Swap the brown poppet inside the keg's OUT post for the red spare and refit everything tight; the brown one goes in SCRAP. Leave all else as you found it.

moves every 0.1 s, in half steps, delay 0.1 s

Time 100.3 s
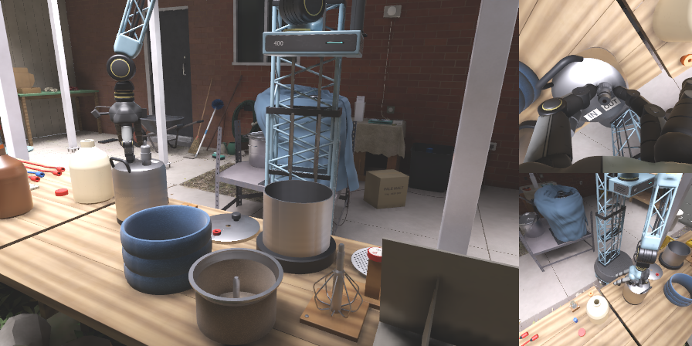C517 R392570534500600500462499593028t500473676i530625657m500524678r470623658e441397551

R501500503498502499500t500508497i500493506m500489496r500496503
R502500501500542500500t500511496i500490508m500486495r500493506
R502498501500580500500i500493505r500494505e517504471
R503498499500606500500t500512497i500496503m500487496r500495504
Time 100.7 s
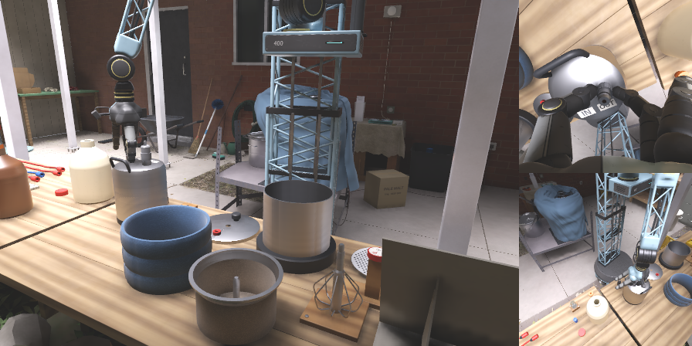C517 R392570534500600500464500593024t500474675i530613667m500521677r470615666e441397550

R503498499500616500500i500499501r500495503
R503498499502616501500i500501500r500496503e532508451
R503500499502614501500m500486495
R503500499500614500500
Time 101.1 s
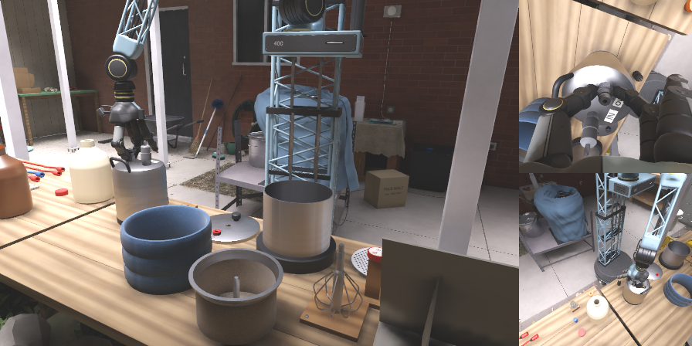C517 R392570534500600500534500594023t500475676i530609670m500522677r470607671e445399543

R503500499500612500500
R504498497500602500500t500506498i500500499m500491497r500499500
R502498496502576501500t500502499m500498499r500499500
R501500498502542501500t500499500i500501499m500501500
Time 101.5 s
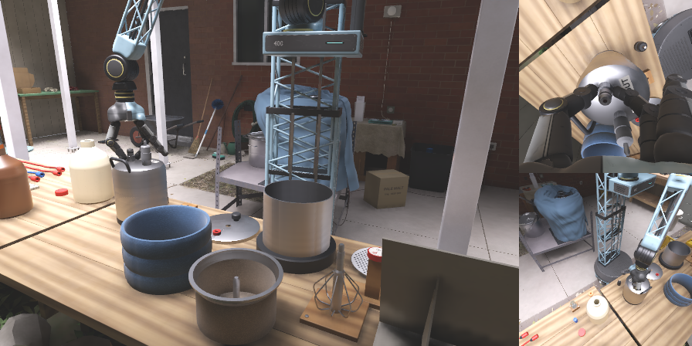C517 R392570534500600500591500541024t500475676i530607671m500522677r470608671e452402533

R501500498500502500500
R500500500500464500500t500499500i500505497m500501500
R499500502500426500500t500499500m500501500
R501500503500402500500t500497500m500503500
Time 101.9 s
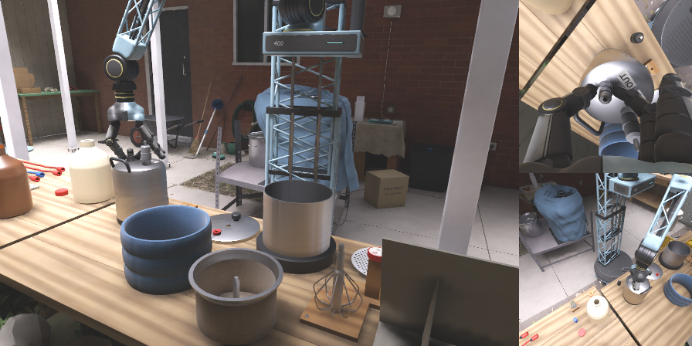C517 R392570533500600500592500540027t500473676i530605672m500524677r470601674e452402533

R498500504500390500500m500503500
R498498504498386499500i500505497m500502500r500507495e462480557
R497498501498384499500i500505496
R497500501500384500500t500503500i500516487m500500501r500523483
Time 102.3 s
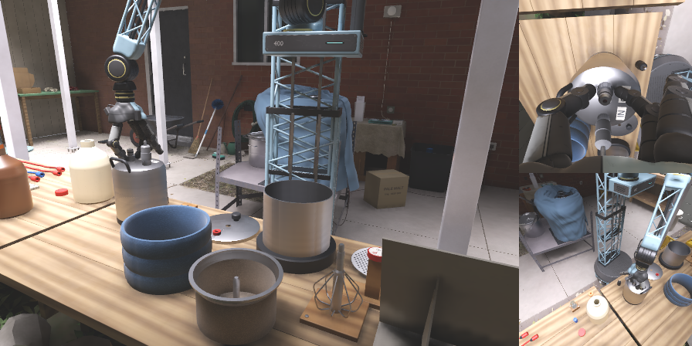C517 R392570534500600500535500594033t500471676i530609670m500526677r470602674e445398543

R500500500500386500500t500505500m500497501r500523483
R500500500500392500500e469492552
R499498502499418497500t500502499m500497499
R499500502499452497500t500506498i500503498m500492497r500500499
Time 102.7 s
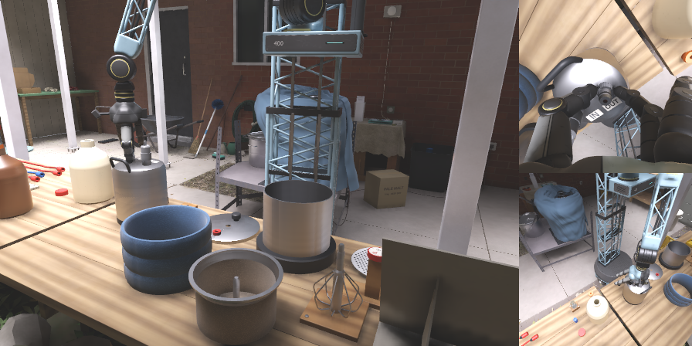C517 R392570534499600500465499594028t500474676i530620662m500525678r470622659e441397550

R500500500500494500500t500510496i500498502m500487495r500494505
R502500501500534500500t500512496i500493505m500485495r500493506
R503498504500574500500t500512496i500492506r500492506
R504498502500602500500i500492506r500492506
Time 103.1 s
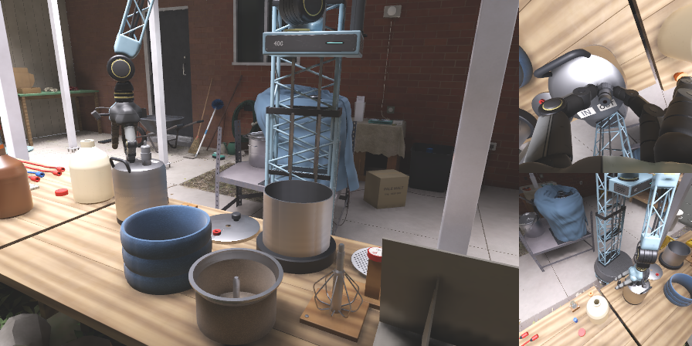C517 R391570534500600500455500589024t500474675i530618663m500521677r470619662e440397552

R504498502500614500500i500492505r500492506
R504498500502616501500i500492505r500492505
R503498499502616501500i500492505r500492505
R504498497502616501500i500492505r500494504e532516451
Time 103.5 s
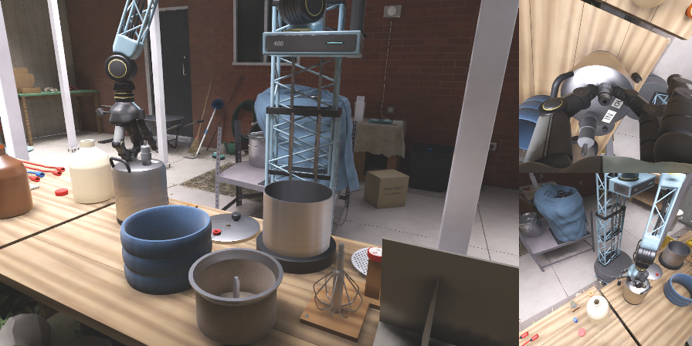C517 R392570534500600500529500596023t500475675i530608670m500521677r470610669e445399543

R504498497500614500500r500493504
R504498497499608502500t500508497i500497501m500489496r500496502
R502498496499584502500t500503499i500502499m500496499r500501499
R502498496502554501500t500499500i500504497m500501500r500505497
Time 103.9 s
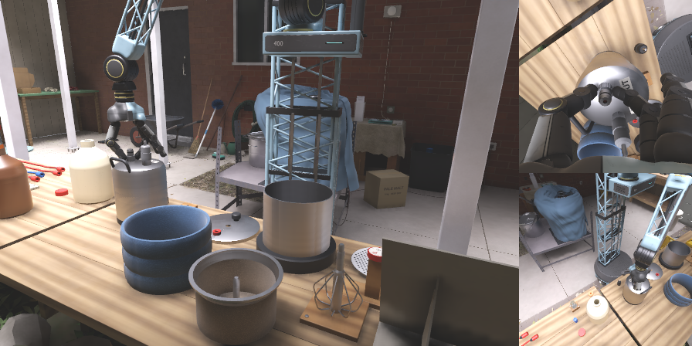C517 R392570534500600500593500537024t500475675i530600674m500522677r470601674e453402532

R502500496500526500500i500504498
Rt500499500r500502499
Rt500499500m500501500
Rt500497500m500502500
